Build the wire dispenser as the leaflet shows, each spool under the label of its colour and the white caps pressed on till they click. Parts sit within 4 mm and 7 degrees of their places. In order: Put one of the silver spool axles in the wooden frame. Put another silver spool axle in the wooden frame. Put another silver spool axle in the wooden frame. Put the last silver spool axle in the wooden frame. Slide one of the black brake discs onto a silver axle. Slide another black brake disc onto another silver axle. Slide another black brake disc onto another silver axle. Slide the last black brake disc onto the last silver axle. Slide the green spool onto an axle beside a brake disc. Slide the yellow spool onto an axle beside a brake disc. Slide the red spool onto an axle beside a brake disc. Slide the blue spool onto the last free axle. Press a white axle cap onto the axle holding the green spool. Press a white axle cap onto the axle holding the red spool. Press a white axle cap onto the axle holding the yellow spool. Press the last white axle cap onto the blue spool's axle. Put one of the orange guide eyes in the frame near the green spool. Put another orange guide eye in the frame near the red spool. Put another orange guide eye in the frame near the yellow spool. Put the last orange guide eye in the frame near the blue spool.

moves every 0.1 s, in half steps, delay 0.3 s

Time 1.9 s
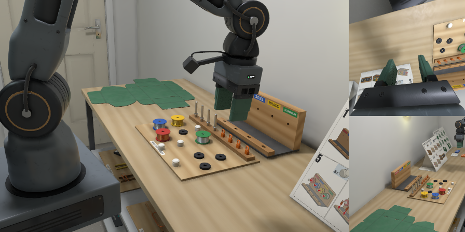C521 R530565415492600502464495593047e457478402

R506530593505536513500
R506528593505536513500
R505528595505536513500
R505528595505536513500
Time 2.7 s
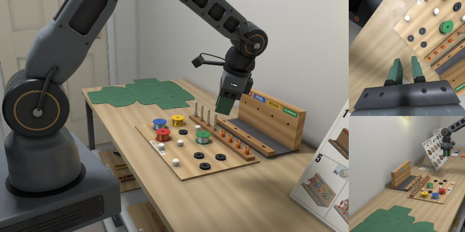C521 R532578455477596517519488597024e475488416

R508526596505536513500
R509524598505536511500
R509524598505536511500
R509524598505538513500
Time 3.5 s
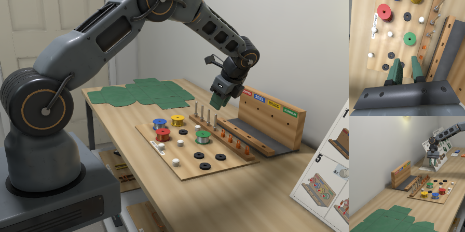C521 R535589497474590535568492572024e486506434

R510526580504530509500
R506528567503524507500
R506528545502518506500
R505528522503510503500
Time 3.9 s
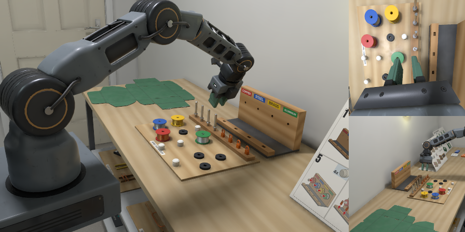C521 R537595518476587543585498552024e488519444

R505520507
R502512499
R502506499
hold
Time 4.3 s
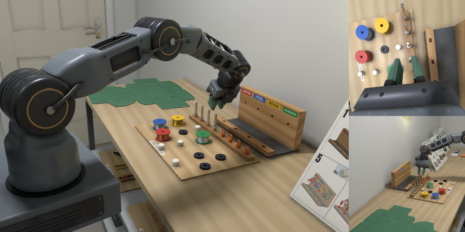C521 R538601526478586546590500543024e489529449

hold
hold
R502510499
R503522501498500501500
R507538501498502501500
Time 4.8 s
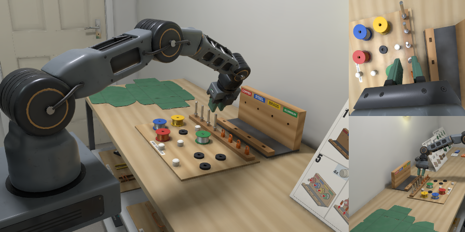C521 R538602526478586547590500543024e490530449

R507546501
R506546500
R503542501
R501532502
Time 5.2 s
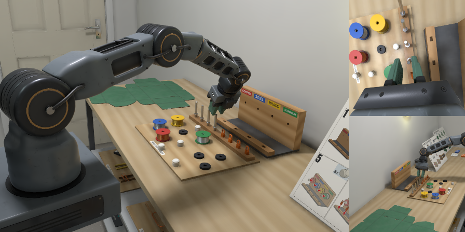C521 R539606526478586546591501542024e491534450

R500522500
R500512500
R500506500
hold
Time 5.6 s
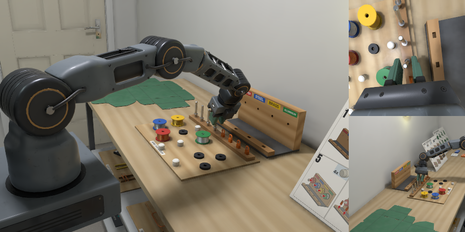C521 R539615526478586546591501542024e492541451

hold
R500500500498500501476
hold
hold
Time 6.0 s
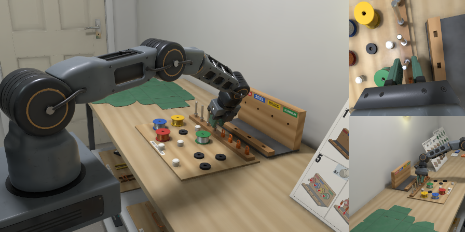C521 R539617526478586546591500542024e492542451

hold
hold
hold
hold
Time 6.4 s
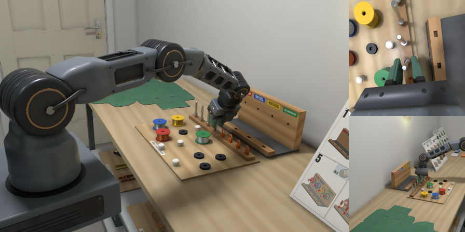C521 R539617526478586546591501542019e492543451

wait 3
R500484500
R501472497501500497500
R506468493506498493500
R512474486512494486500
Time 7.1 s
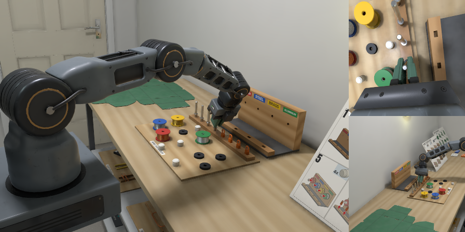C521 R539617526478586546591501542008e492543451

R520482481518490480500
R527490476522488474500
R533496471521490472500
R534498468520490470500
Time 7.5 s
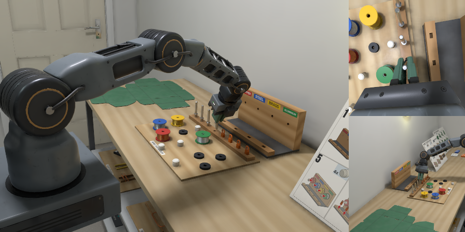C521 R541612525482585549590494544008e491535449

R537498469519490468500
R537496469517490467500
R537498469515492468500
R536498472515494468500
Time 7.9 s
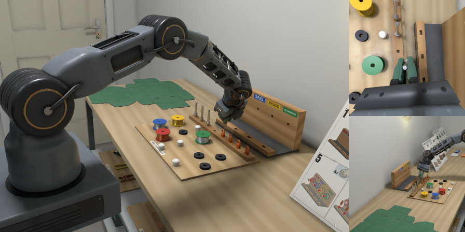C521 R547610519494579561582469548008e493527444

R536498472515494468500
R534496473512494467500
R532496473510496468500
R531498476509496466500
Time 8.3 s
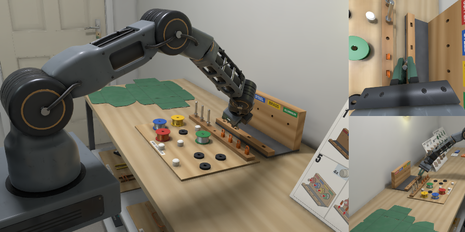C521 R555610512508571570569445548008e494524439

R533498475509498466500
R531498476508498466500
R529498477507500465500
R529496477506500463500
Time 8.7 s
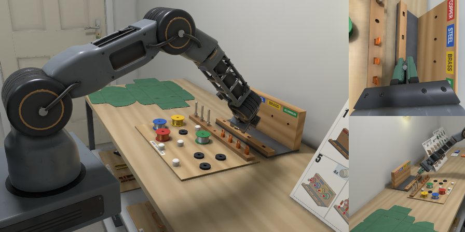C521 R562609507522562576551427545008e496523436

R529496477506502463500
R529496477506502463500
R528498478503504462500
R525496481503504462500
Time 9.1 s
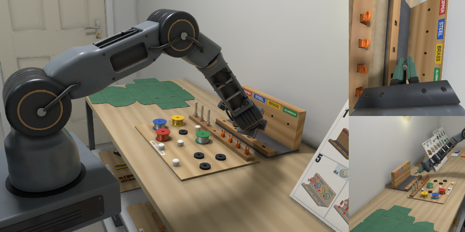C521 R568609502535550579531414541008e498524434

R521496483504504464500
R520496485503504466500
R520496490503504471500
R517496495503504477500
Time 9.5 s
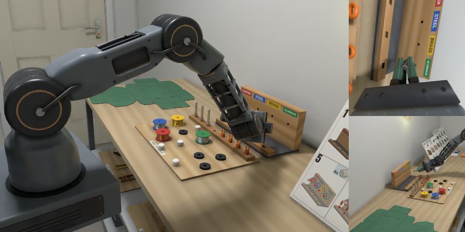C521 R574608497549535580506407537008e500527432

R518498501503502486500
R520500507500502494500
R516500506
R509500505500500500500
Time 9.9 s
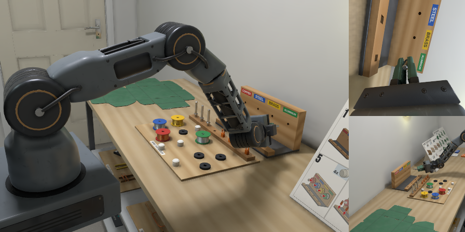C521 R578608495557522579487407535008e502531432

R503500501
hold
hold
hold
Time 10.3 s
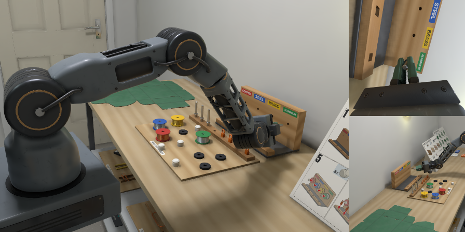C521 R582608496558520579485408535008e502534432

R508500503
R514500507
R517502510
R519500509
R518500508498500501500
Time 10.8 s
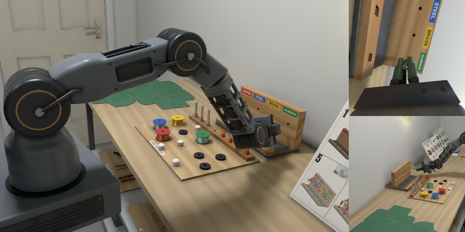C521 R582607496558520579485408535008e503534432

R516500506
R509500505
R503500503
hold
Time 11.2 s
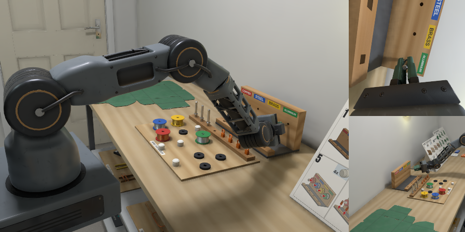C521 R586608498558521579485408536008e503538433

hold
hold
R508500503
R516500506
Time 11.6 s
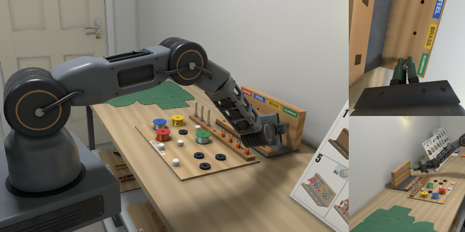C521 R588608499558521579485408536008e503539433

R521500509
R519500509
R513500505
R506498504
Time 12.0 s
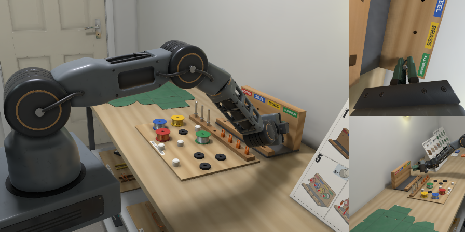C521 R590608500558521579485408536008e504541433

R503498501
hold
hold
R500500500500498500516
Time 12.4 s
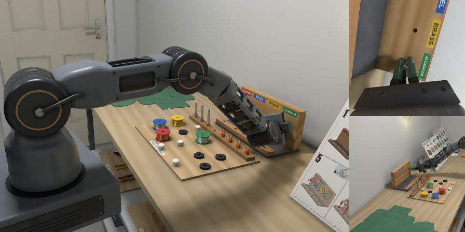C521 R593608501558521579485408536008e504544433

hold
hold
hold
hold
hold
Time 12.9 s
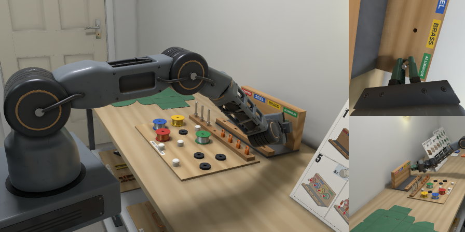C521 R593608501557521579485408536017e504544433

R494500496
R481500491
R466500486497496497500
R454504484489490494500
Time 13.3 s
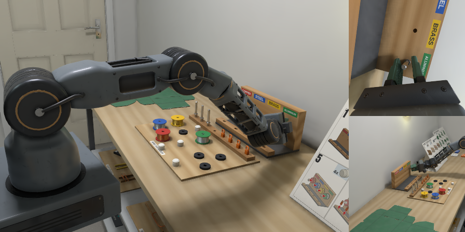C521 R592608501557521579485408536024e504545433

R452504488484482492500
R453504496478476490500
R454504504476474488500
R457502511476472488500
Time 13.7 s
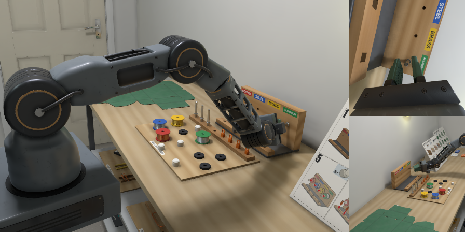C521 R585608498554524581480410540024e503538432

R459500515474472489500
R460498519474472489500
R462496523476474488500
R462496524476474488500
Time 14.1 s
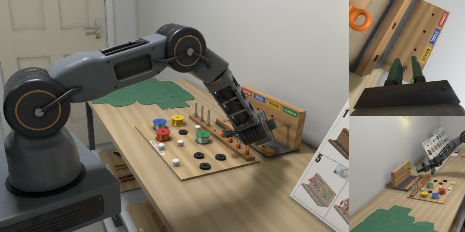C521 R575609499540534585464420549024e502531431

R462494529474474489500
R463492531476474488500
R464490533476472488500
R464492533476474488500
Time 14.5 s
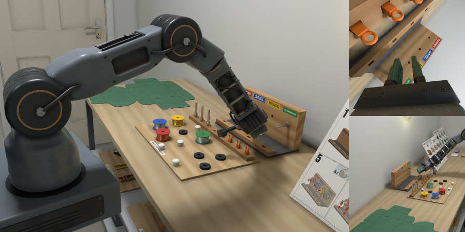C521 R567608504527547584448434554024e500526433

R465490534476474488500
R463490537476474488500
R463490537476474488500
R463490537473474487500
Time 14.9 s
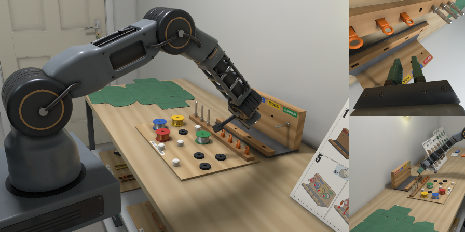C521 R559606511515560578432449553024e496523436

R464488539475474487500
R464488539475474487500
R464490539475474487500
R464490539475474487500
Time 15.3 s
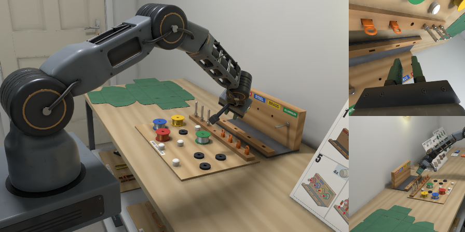C521 R551604519507573568418466546024e492521441

R466492538475474487500
R465492536475474487500
R465494536478474488500
R466496534478476488500
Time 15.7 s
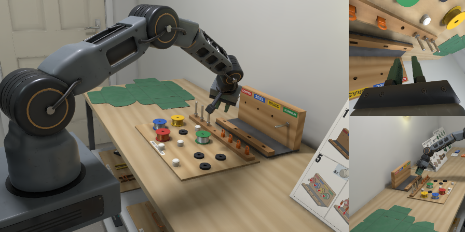C521 R544601528503584555407482533024e487522447

R472502527480478489500
R476504521484482492500
R484510513489488494500
R492520508494494496500
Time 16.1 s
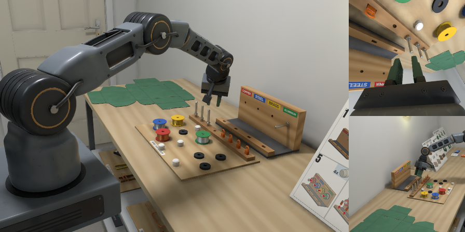C521 R537600535502592540402495517024e483527454

R497520503
R500514500
R500506500
hold
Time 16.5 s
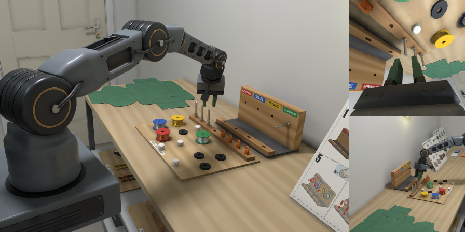C521 R534603538503594533400500509024e481532458

hold
hold
R501514497
R502530499499498498500
R502544499
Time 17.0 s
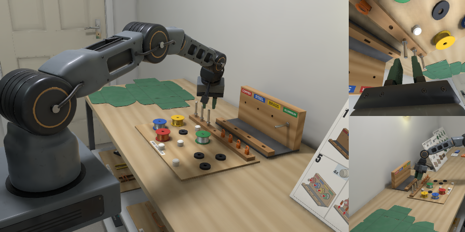C521 R534604538503594533400500509024e481533458

R502550499
R502544499
R502532499
R500518500
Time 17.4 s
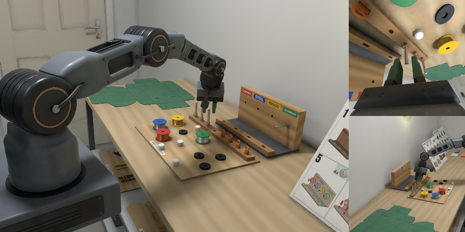C521 R534610538503594533400501509024e482536459

R500508500
hold
hold
R500500500
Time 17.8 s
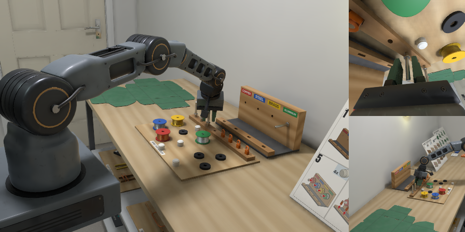C521 R534617538504594533400501509024e483541459

hold
R500500500500500500476
hold
hold
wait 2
